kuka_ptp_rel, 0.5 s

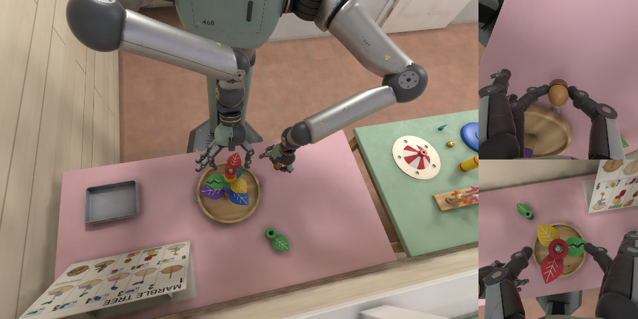R joints 110 1 -112 116 -71 -23 -76, 495 50 1064, 54 8 -84, 18 -98 2, 84, tips 0 -52 145, 23 101 131, 0 50 147, -23 101 131. L joints 84 47 -124 116 -56 -20 24, 383 246 842, 0 0 -100, 64 77 0, 27, tips 0 23 144, 23 -80 144, 0 -21 146, -23 -77 145. Torso joints 838. Base. Camera 798 49 1790, -41 3 -91, -7 100 7

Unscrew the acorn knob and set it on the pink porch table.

R: PTP_REL {A1 -0.39, A2 -0.20, A3 -0.37, A4 -0.31, A5 0.27, A6 -0.52, A7 -0.08}
L: PTP_REL {A1 -6.27, A2 -1.79, A3 0.19, A4 -6.41, A5 4.80, A6 -1.54, A7 -9.31}
L: GRIP(12.1)
